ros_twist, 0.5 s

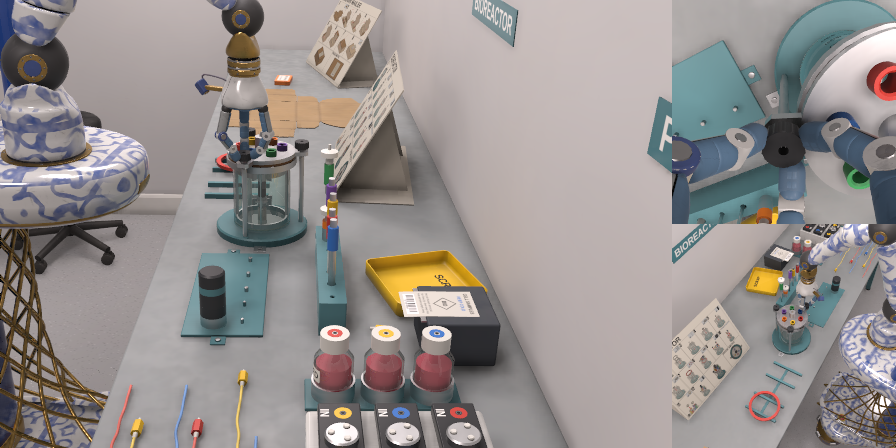R 421 60 193, 0 0 -100, 74 68 0, 21, tips 0 -20 146, 18 9 146, -10 12 145. Base. Camera 701 -1298 668, -7 91 -41, 100 9 3

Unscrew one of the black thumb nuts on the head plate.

twist: {linear: {x: 0.000, y: 0.002, z: 0.000}, angular: {x: 0.02, y: 0.01, z: 2.17}}
gripper: {position: 0.006}
thumb: {thumb_x: 0.002, thumb_y: 0.000, thumb_z: -0.002}
index: {index_x: 0.000, index_y: 0.000, index_z: 0.000}
middle: {middle_x: -0.009, middle_y: -0.006, middle_z: 0.003}
cmd_vel: {linear: {x: 0.000, y: 0.000}, angular: {z: 0.002}}
